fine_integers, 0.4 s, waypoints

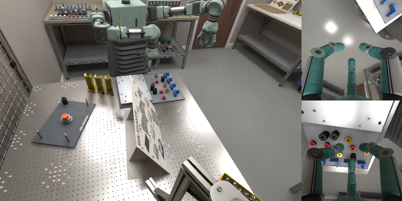R 488 5 151, 0 -1 -100, -84 55 0, 38, tips 0 -27 146, 23 13 147, -23 13 146. L 556 366 295, 0 0 -100, -35 -94 0, 37, tips 0 27 146, 23 -13 147, -23 -13 146. Base. Camera 1354 -430 767, -64 34 -69, 42 91 6
48843,516,15056,14929,-27605,74,3781,0,-2709,14641,2322,1333,14653,-2329,1337,14645,55602,36603,29479,30876,-5579,-11,3705,0,2653,14625,2294,-1329,14674,-2296,-1331,14624,0,0,0

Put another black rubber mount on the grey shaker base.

48519,10709,9816,18181,-25570,57,3788,0,-2741,14624,2273,1336,14683,-2300,1384,14656,55595,36599,29481,30867,-5577,-29,3712,0,2653,14620,2236,-1275,14647,-2299,-1343,14619,10,6,4
